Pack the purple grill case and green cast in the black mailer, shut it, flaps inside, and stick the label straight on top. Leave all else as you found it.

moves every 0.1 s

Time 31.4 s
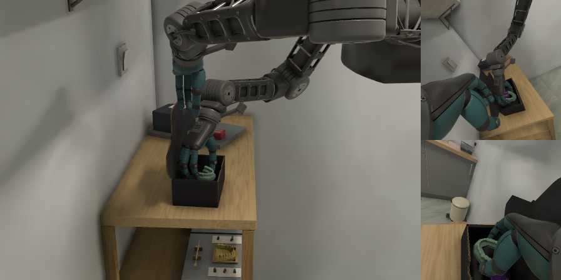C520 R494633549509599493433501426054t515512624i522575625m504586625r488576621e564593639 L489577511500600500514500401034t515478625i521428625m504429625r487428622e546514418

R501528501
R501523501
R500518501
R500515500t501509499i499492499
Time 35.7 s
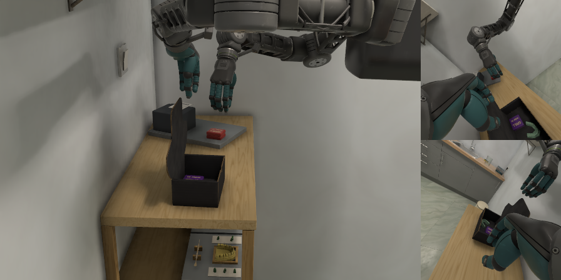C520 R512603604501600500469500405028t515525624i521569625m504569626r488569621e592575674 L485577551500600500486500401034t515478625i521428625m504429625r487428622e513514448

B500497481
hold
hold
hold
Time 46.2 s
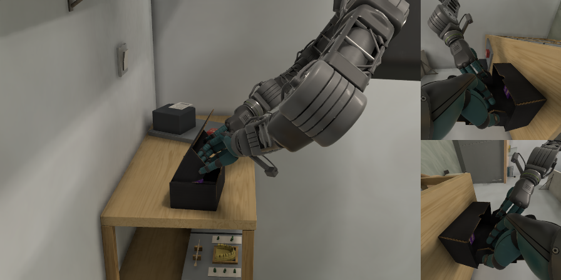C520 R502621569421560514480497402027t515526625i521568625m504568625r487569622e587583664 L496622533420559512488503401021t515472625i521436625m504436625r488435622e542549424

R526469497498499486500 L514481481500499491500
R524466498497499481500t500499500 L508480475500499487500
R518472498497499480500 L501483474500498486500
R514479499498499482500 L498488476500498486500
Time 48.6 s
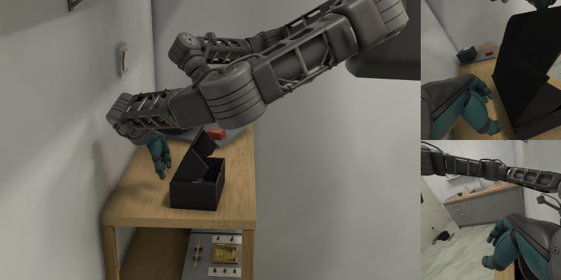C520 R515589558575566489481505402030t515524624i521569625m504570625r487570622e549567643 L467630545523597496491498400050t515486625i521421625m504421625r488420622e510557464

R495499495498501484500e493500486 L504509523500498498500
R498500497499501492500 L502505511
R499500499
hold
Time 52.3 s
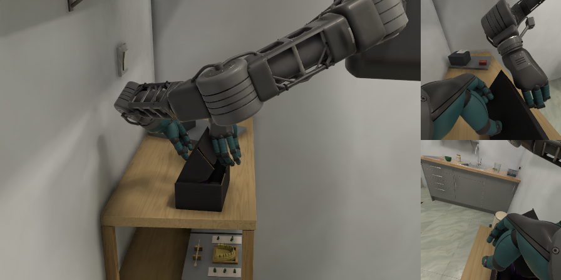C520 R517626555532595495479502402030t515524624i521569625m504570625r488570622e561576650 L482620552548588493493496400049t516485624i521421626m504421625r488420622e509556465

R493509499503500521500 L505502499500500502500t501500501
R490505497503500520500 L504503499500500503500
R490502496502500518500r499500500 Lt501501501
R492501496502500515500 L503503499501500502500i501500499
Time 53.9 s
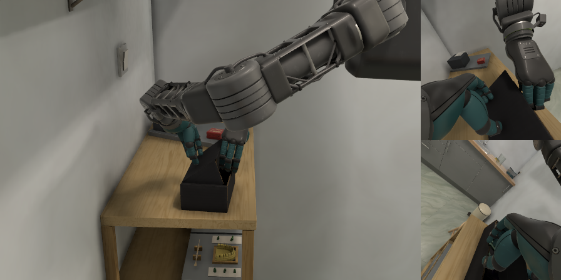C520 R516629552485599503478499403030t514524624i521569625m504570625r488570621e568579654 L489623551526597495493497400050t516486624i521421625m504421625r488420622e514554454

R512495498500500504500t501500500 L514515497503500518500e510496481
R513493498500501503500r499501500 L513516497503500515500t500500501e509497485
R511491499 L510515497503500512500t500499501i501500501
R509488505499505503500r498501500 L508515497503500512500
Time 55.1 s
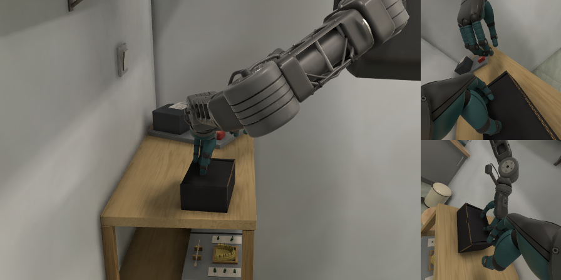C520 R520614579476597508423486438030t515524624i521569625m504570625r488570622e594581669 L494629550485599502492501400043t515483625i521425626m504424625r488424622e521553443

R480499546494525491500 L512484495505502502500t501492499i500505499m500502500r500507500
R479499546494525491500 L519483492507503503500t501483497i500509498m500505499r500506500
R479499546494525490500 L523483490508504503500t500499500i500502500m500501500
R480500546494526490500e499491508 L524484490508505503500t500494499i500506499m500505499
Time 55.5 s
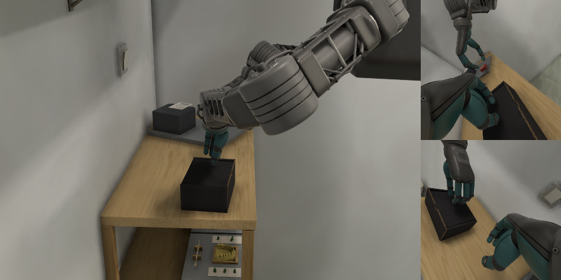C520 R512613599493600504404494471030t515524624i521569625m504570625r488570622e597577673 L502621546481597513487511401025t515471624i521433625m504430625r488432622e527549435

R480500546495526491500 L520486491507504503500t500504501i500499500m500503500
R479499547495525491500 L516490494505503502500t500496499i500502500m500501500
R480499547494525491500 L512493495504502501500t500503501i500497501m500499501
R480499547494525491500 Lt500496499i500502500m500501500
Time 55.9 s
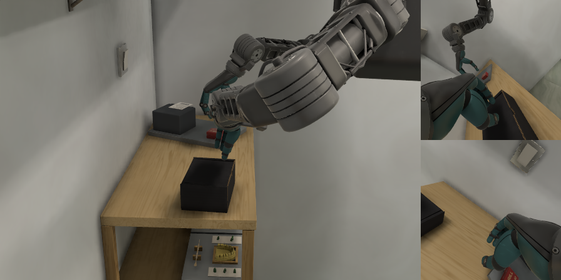C520 R504613618507600495401507508030t515524624i521569625m504570625r488570622e596574675 L508617544479595521483518403024t515471624i521434625m504431625r488432622e533545429

R480499547494525491500 Lt500503501i500499500
R480499547494525491500 Li500499500
R480499548495525491500
R481500547495525490500
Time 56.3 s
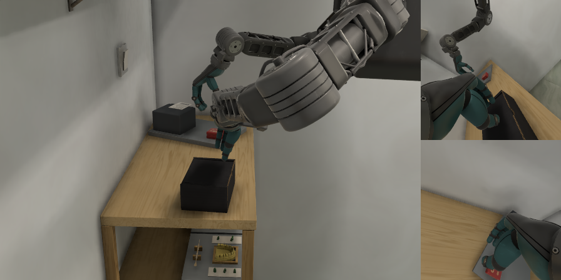C520 R496613637516597483412522542030t515524624i521569625m504570625r488570622e593573675 L508617544479595521483518403025t515473624i521433625m504433625r488432622e533545429

R480500547494525491500
R481500547494525491500
R481500547495525491500
R481499547495525491500
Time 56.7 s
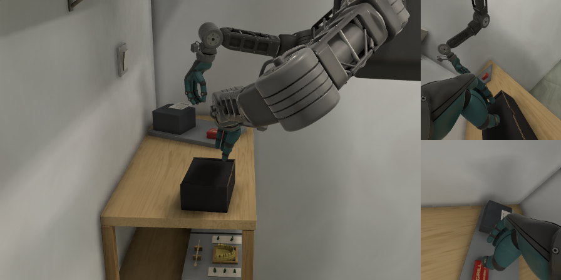C520 R488613657520592467437538567030t515524624i521569625m504570625r488570622e585572673 L508617544479595521483518403025t515473624i521433625m504433625r488432622e533545429

R481499548494525491500
R482500548494526491500
R482500548495526491500
R484502545495525492500
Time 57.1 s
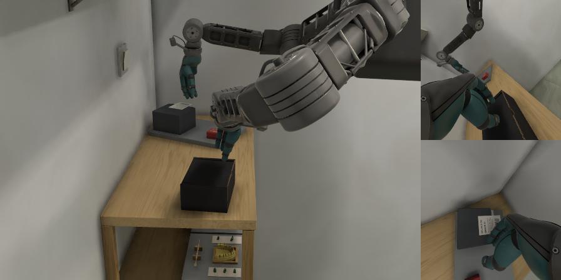C520 R480613676517585451471552580030t515524624i521569625m504570625r488570622e572567669 L508617544479595521483518403025t515473624i521433625m504433625r488432622e533545429

R486504542494525494500
R491508536494526496500 L501500500
R494511531494527498500
R497515525494527501500
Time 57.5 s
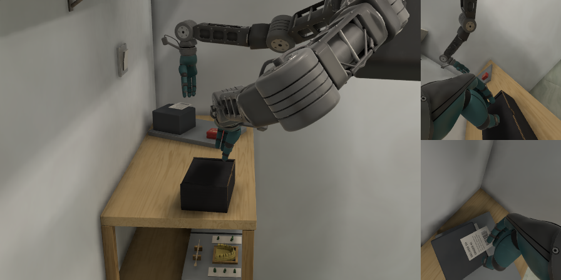C520 R476616689500579438505561579030t515524624i521569625m504570625r488570622e560559665 L508617544479595521483518403025t515473624i521433625m504433625r488432622e533545429

R499517520493526503500
R501519517493526504500
R501519515494525504500
R501516512495521504500
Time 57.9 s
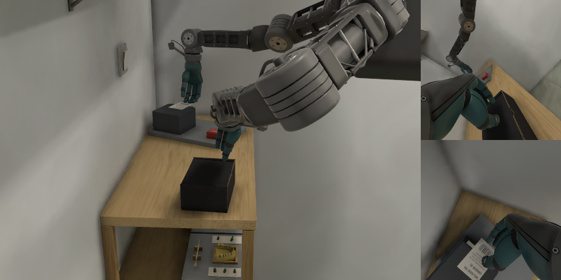C520 R475623696476573435527569567030t515524624i521569625m504570625r488570622e559559664 L508617544479595521483518403025t515473624i521433625m504433625r488432622e533545429

R501512508496515503500
R501507505498508501500
hold
hold
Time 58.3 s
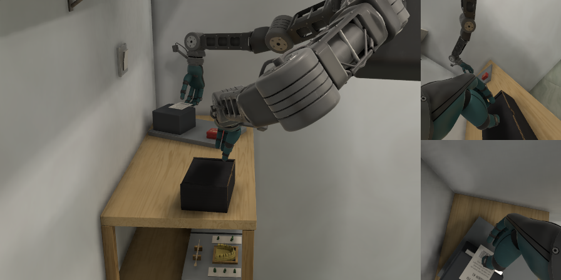C520 R475626698465569437534572560030t515524624i521569625m504570625r488570622e560559665 L508617544479595521483518403025t515473624i521433625m504433625r488432622e533545429

hold
R503499493501501500500
R503498487501501501500e520517507
R500501483
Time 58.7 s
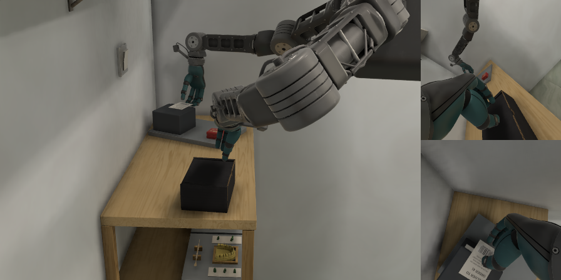C520 R476626695464570438534571561030t515524624i521569625m504570625r488570622e564564666 L508617544479596521483518403025t515473624i521433625m504433625r488432622e533545429

R495502485t500505500i500495500m500495500r500495500
R494501490
R499499498t500505500i500495500m500495500r500495500
R501498502t500504500i500495500m500495500r500495500
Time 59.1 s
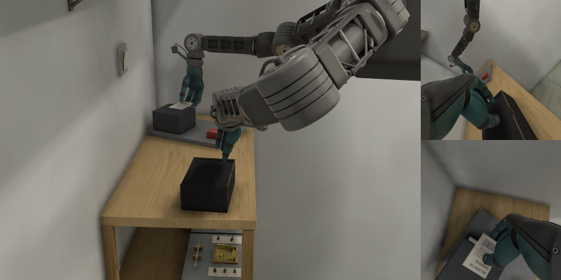C520 R474626691464570438534572561021t515529624i521564625m504565625r488565622e565565665 L508617544479596521483518403025t515473624i521433625m504433625r488432622e533545429

R501498503t500504500i500495500m500495500r500495500
R501498502t500504500i500495500m500495500r500495500
R502499503t500504500i500494500m500495500r500495500
R502499503t500504500i500494500m500495500r500495500
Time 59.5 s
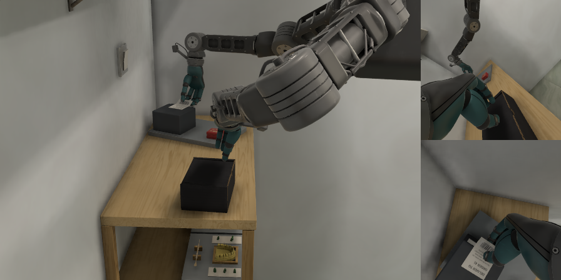C520 R475625693464570438534572561008t516534624i521557626m504558626r488558622e565565666 L508617544479596521483518403025t515473624i521433625m504433625r488432622e533545429

R501498502t499504500i500494500m500494500r500495500
R501498502t499505500i500494500m500494500r500495500
R501499502t500505500m500495500r500495500
R501499502t500505500
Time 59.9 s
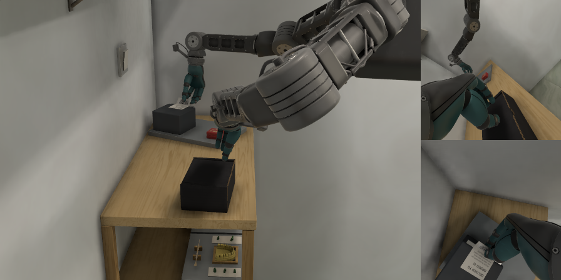C520 R475625693464570438534572561000t515538625i522552626m504552626r488552622e565565666 L508617544479596521483518403025t515473624i521433625m504433625r488432622e533545429

Rt500503499i499496499m500499499r500494500
Rt501508497i499493497m501497498
Rt501513495i499490496m501495497
Rt502515494
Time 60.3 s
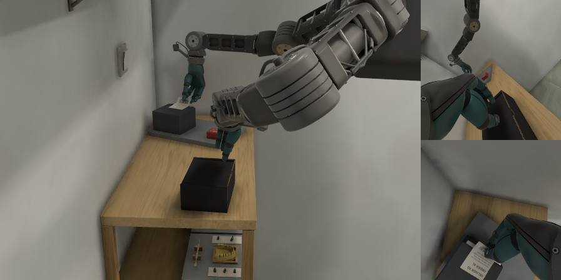C520 R476624694464570438534572561000t515538625i521549625m504550625r488547622e565564666 L508617544479596521483518403025t515473624i521433625m504433625r488432622e533545429

Rt502516494i499493497m500498499
R500499500t502515494
R500490500 L505498498
R500479499499499500500 L509497496500499501500
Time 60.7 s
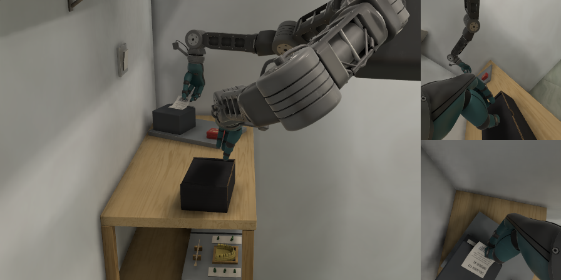C520 R475623693464570438534572561000t515539624i521549625m504550625r488547622e566564667 L509617544479595521483518403025t515473624i521433625m504433625r488432622e533545428

R502468495499497500500 L508497496
R502463485499493500500i500496498m500496498
R503474467500486500500
R504490451500480499500
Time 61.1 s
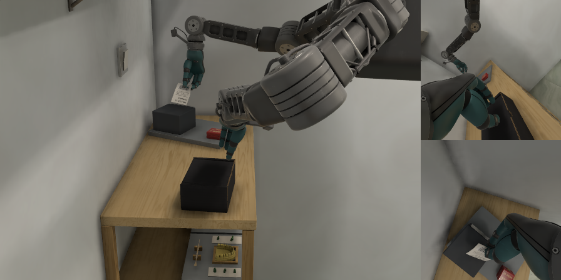C520 R477609684474570433525572565000t514539624i521548625m504551625r488547622e569565669 L511616543478595521484518403025t515473624i521433625m504433625r488432622e535544427

R505501442499478499500
R504502440499477500500
R504502442500477500500e502511493
R504503442500477500500
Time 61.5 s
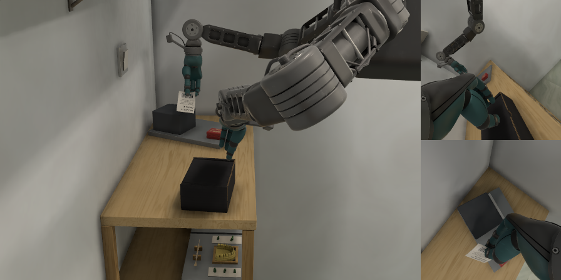C520 R480610662494570429506572570000t514539624i521548625m504551625r488547622e571571666 L511616543478595521484517403025t515473624i521433625m504433625r488432622e535544427

R504502441499478500500
R504502440499478500500
R504502441500477499500
R504502442500477500500
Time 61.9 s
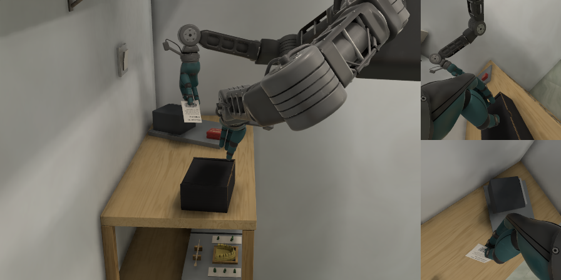C520 R483611634521570431480572567000t514539624i521548625m504551625r488547622e568575660 L511616543478595521484517403025t515473624i521433625m504433625r488432622e535544427

R504502441499478500500
R505502440499478500500
R504502440500478500500
R504501440500477500500e482499478
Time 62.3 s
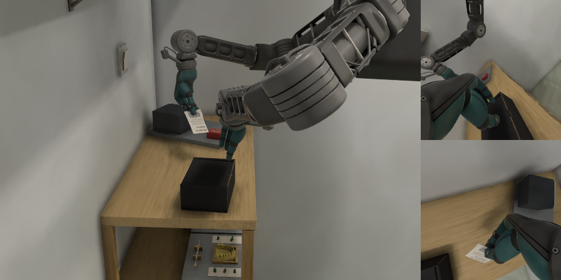C520 R485612612539570440462572558000t514539624i521548625m504551625r488547622e562577651 L511616543478595521484517403025t515473624i521433625m504433625r488432622e535544427

R505502440500477499500
R505502440500478500500
R505502439500478500500e479490477
R505502440500478500500e474479482
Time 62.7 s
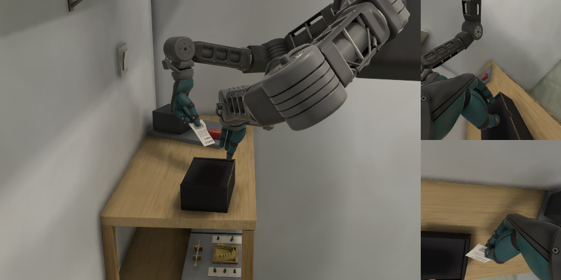C520 R489613584559569458444572540000t514539624i521548625m504551625r488547622e554575641 L511616543478595521484517403025t515473624i521433625m504433625r488432622e535544427

R504502442500478500500e472474481
R505502441500478500500e473474475
R506502441500479500500e477480465
R505502444500480500500e483487459
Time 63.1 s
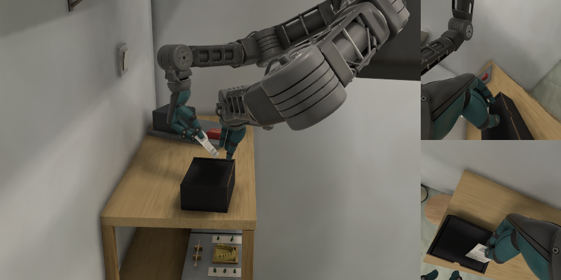C520 R491613563568569477435572523000t514539624i521548625m504551625r488547622e543565629 L511616543478595521484517403025t515473624i521433625m504433625r488432622e535544427

R504501454499483500500e487488464
R503501467499488501500e490487475
R502500484500494501500t503516494i499497499e494491488
R501500495
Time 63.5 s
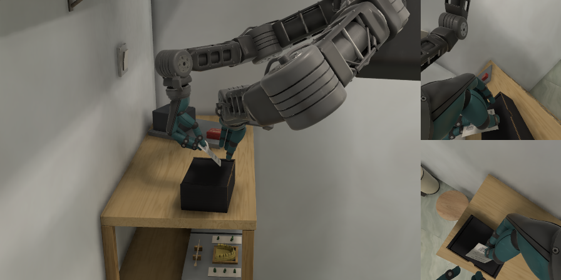C520 R493614549571569490431572510000t514539624i521548625m504551625r488547622e538560618 L511616543478595521484517403025t515473624i521433625m504433625r488432622e535544427

R500500500
hold
R500501500i500494498 L499501500
R502508501501501500500e499498501 L497504502499501500500
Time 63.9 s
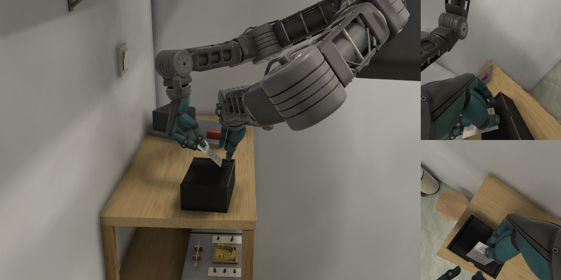C520 R493614549571570489431572510000t515540624i521550625m504551625r488547622e538560618 L511617543478595521484517403025t515473624i521433625m504433625r488432622e535544427

R503515502503502500500e498495502 L494508505498501499500
R501517503503503503500e498495506 L491510507498500499500
R499517502502502507500e499496509 L490512507498500500500
R498515502501501506500e499498505 L491513506497500501500
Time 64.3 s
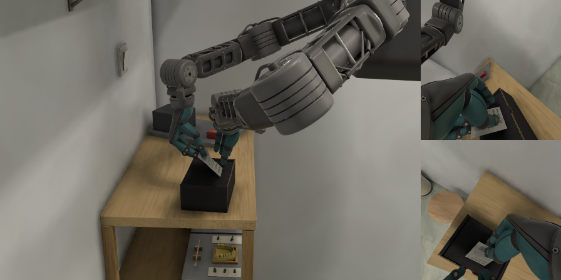C520 R493621549567574490427567515000t515540624i521550625m504551625r488547622e538558620 L507621546479596518483514403025t515473624i521433625m504433625r488432622e531547431

R497514501501500504500 L492513506496500501500
R496513501 L492513505495500501500
R498511500 L493512504496500501500
R499508500 L495511502
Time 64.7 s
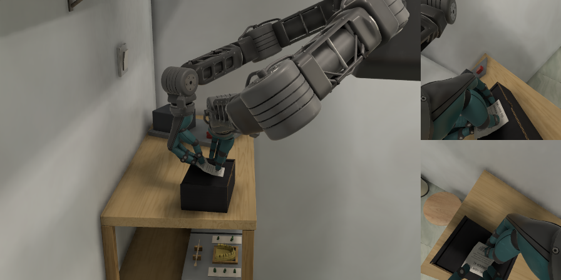C520 R492626550565575491426566515000t515540624i521550625m504551625r488547622e538559619 L504626547478597513483509402025t515473624i521433625m504433625r488432622e528551435

R499506499 L498510500499500500500
R499504499 L499506500
hold
hold
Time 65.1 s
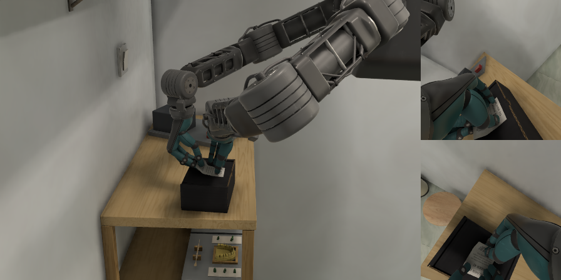C520 R492628550565575490426566515000t515540624i521550625m504551625r488547622e538560618 L503629547478597512483508402025t515473625i521433625m504433625r488432622e527552436

hold
L500501500
L500502500
L500502500
L500502500
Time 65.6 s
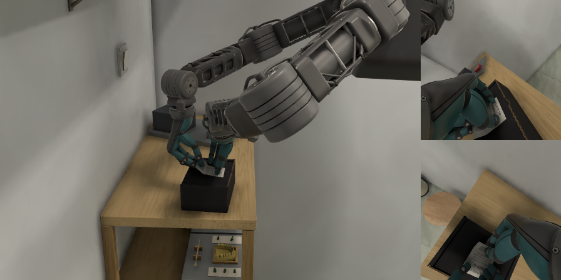C520 R492628550565575490426566515000t515540624i521550625m504551625r488547622e538560618 L503629547478597512483508402025t515473625i521433625m504433625r488432622e527553436

L500503500
L500503500
hold
Lt500501500
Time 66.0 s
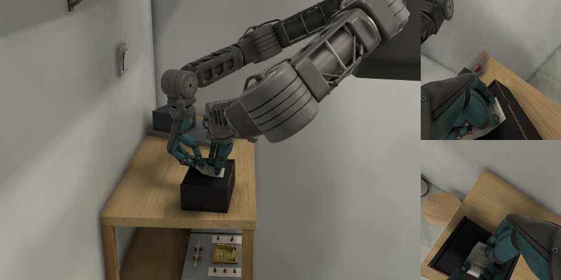C520 R492628550565575490426566515000t515540624i521550625m504551625r488547622e538560618 L503629547477597512483508402025t515473624i521433625m504433625r488432622e527553436

Rt501514495
hold
hold
R501499500t501507498i499497499m500498499 L501503500
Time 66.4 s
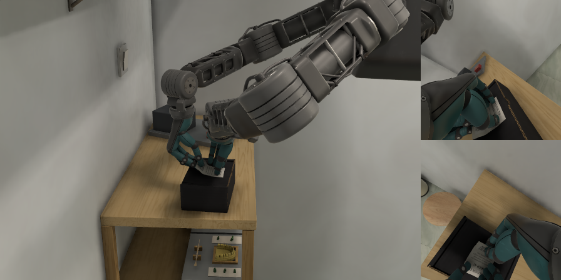C520 R492628550565575490426566515000t515540624i521550625m504551625r488547622e538560618 L503630547477597511483508402025t515473624i521433625m504433625r488432622e527553436

R502498500t501500500i500501500m500499500
R502498500t500498500i500502501m500502500r500502500 L501504500t500502500
R503498500t500496500i500505501m500504500r500505500
R503498500t500492500i500513501m500508500r500512500
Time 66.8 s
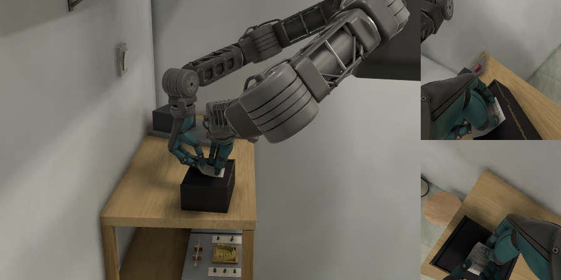C520 R493627549565575490426566515002t515536624i521553626m504554625r488550622e538560619 L503630547477597511483508402025t515473624i521433625m504433625r488432622e527553437

Rt500494500i500514499m500509500r500510500 L501503500499500500500t500502501
R501499501t500498500i500513498r500508500 L501503501493500501500t501502501
Rm501503500r500505500 L501503503487500502500
Ri500502500m501503500 L500502503490500501500
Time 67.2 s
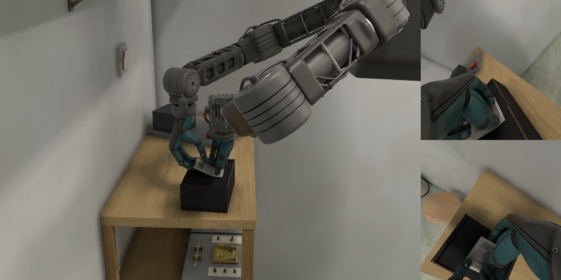C520 R493627550565575491426566515016t515532624i521567624m504561625r488560622e539560620 L504630548476597501483496402026t515475625i521435624m504433625r488432622e525554439

Ri500496501 L500503500t501500501
Ri500495501 Lt500499500i500497501
L500503498
Ri500498500
